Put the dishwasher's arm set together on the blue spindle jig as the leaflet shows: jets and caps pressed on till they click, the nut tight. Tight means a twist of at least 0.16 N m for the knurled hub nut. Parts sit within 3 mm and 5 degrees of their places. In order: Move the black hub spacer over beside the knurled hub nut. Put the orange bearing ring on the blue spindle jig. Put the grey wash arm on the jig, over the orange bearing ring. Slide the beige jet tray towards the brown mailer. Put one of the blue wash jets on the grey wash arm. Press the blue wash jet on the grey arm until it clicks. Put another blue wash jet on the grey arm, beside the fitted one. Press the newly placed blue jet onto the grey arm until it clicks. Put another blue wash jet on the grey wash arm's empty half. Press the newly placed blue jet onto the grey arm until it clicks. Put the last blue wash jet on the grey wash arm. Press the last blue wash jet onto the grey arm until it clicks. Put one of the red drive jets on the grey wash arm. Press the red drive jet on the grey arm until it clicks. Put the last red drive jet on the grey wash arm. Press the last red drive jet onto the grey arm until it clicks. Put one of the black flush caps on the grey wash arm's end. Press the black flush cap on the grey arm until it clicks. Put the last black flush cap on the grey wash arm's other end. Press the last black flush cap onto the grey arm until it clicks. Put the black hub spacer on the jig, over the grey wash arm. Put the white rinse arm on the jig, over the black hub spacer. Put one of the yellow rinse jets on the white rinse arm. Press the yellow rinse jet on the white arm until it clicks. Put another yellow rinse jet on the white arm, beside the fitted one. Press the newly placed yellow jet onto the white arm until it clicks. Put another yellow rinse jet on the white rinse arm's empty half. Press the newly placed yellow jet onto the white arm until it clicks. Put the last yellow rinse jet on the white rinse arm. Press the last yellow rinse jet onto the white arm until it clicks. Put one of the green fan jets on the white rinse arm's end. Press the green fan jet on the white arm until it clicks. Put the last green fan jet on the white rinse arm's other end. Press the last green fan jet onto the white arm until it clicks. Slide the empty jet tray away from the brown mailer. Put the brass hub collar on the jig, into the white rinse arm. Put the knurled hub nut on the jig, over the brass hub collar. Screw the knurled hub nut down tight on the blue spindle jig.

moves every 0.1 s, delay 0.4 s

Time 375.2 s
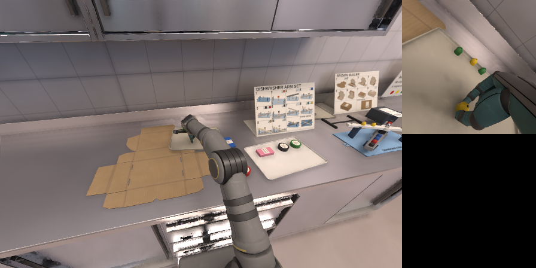C537 R488639414500600500515500599004t513528604i514552605m505536560e517580317

R542455486
R549454483m500500498
R552454482
R553455482
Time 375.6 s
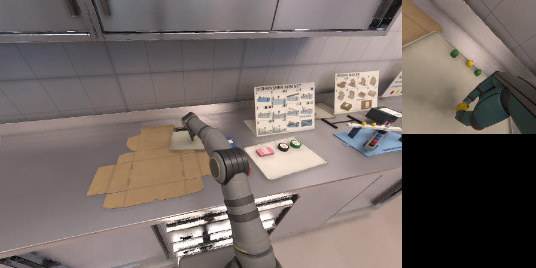C537 R489634414500600500514500599004t513528604i513552605m505536557e519578315

R553455482m500501499
R552455482
R553455482500500499500
R549458483
